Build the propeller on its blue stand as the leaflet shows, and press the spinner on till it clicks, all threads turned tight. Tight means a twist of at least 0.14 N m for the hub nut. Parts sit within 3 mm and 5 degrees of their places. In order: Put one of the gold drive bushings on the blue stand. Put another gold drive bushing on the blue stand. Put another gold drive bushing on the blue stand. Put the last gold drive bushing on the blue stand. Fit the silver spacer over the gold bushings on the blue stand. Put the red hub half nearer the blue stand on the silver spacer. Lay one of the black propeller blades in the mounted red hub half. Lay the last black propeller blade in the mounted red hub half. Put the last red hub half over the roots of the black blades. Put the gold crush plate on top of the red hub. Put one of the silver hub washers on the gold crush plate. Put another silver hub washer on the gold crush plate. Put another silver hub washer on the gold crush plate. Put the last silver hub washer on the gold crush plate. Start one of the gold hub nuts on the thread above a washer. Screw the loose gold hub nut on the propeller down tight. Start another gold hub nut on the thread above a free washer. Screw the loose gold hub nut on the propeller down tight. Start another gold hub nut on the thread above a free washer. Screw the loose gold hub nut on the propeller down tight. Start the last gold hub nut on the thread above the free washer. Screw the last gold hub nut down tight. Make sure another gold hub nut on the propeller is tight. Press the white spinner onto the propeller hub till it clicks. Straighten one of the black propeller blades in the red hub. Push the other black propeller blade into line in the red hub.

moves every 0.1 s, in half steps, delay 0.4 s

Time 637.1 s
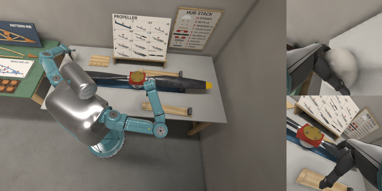C562 R521726390500600500533500594096t515478618i521615618m504617620e532712305 L309791535500600500543500410096t515529612i521379615m504379616e313711447

Lt500493505i500505502m500503501
Lt500481511i500513504m500507501
Lt501471512i499522505m500512502
L502502499498500499500t501474509i499522505m500512502
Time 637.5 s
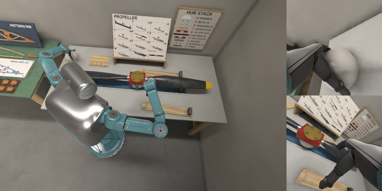C562 R521726390500600500533500594096t515478618i521615618m504617620e532712305 L309791535500600500543500410096t515532610i521385619m504384620e313711447

Lt501472508i499525506m500515503
Li499526506m501515504
L499504498
Lt499472507
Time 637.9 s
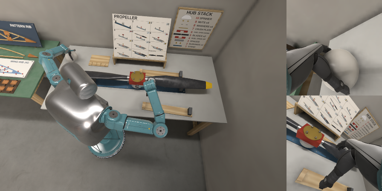C562 R521726390500600500533500594096t515478618i521615618m504617620e532712305 L309791535500600501543501410096t515524617i521389620m504387620e313711447

L501502498t498472507
L501484498
L501466498
L509454495500502500500
